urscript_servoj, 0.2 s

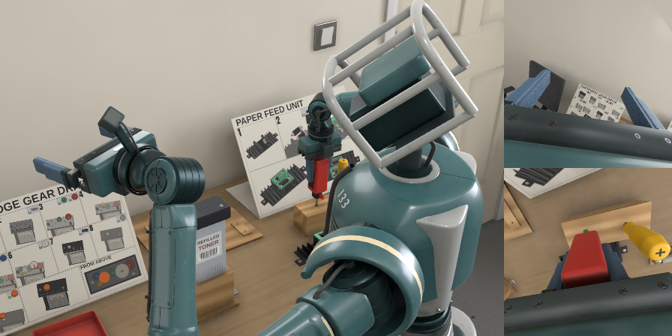R joints 100 94 -117 95 -93 73 42, 337 -555 173, 1 -1 -100, -65 -76 0, 42. L joints 70 59 -10 119 -113 77 29, 474 295 679, 95 -30 -11, -30 -95 7, 110. Torso joints 444. Base. Camera -97 1033 1184, 32 -80 -52, -93 -37 0
servoj([1.7444, 1.6378, -2.0436, 1.6502, -1.6155, 1.2681, 0.7308]) # right
rq_move(158) # right
servoj([1.2240, 1.0291, -0.1768, 2.0794, -1.9669, 1.3439, 0.5089]) # left
rq_move(0) # left
set_torso([0.444])
set_base([0.000, 0.000, 0.0000])

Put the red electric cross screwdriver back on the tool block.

servoj([1.7354, 1.6332, -2.0487, 1.6474, -1.6156, 1.2520, 0.7332]) # right
rq_move(196) # right
servoj([1.2218, 1.0302, -0.1751, 2.0798, -1.9662, 1.3428, 0.5085]) # left
set_base([0.000, 0.000, 0.0003])
